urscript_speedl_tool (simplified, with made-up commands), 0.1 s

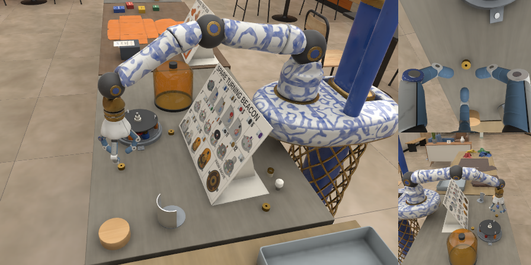R -237 664 744, -3 100 -4, 89 1 -45, 44, tips 0 -30 133, 26 15 132, -25 15 133. Base. Camera 722, 2 60 80, 100 -4 0

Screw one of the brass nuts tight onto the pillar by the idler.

speedl(in_tool([0.007, 0.003, 0.080, -0.04, 0.11, -0.46]), a=5)
rq_move(177)
set_thumb([0.000, 0.000, 0.000])
set_index([0.000, 0.000, 0.000])
set_middle([0.000, 0.000, 0.000])
set_base([0.000, 0.000, 0.00])
